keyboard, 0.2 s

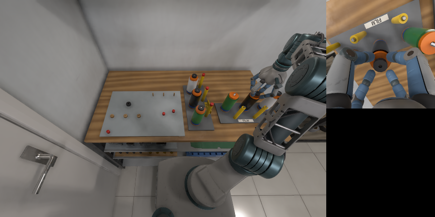R 514 522 474, 0 100 0, -41 0 91, 42, tips 0 -31 157, 30 0 157, 0 31 157, -31 0 157. Base. Head 2 55. Camera 687, 0 82 57, 100 0 0

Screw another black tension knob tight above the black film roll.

> q23 x1
